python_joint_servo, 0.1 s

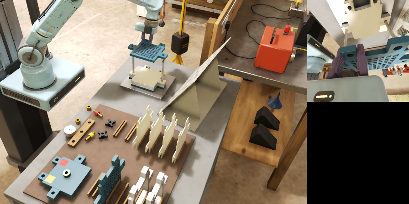R joints -31 36 10 81 -41 85 112, 518 305 209, 0 -21 -98, 100 -1 1, 27. Torso joints 541. Base. Camera 1027 -869 962, -28 69 -66, 91 40 4
arm.servo_j([-0.544, 0.625, 0.169, 1.422, -0.708, 1.483, 1.953])
arm.gripper.move(0.027)
torso.move(0.541)
base.move(0.000, 0.000, 0.000)

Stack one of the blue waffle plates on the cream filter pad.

arm.servo_j([-0.568, 0.651, 0.165, 1.410, -0.715, 1.472, 1.981])
arm.gripper.move(0.002)
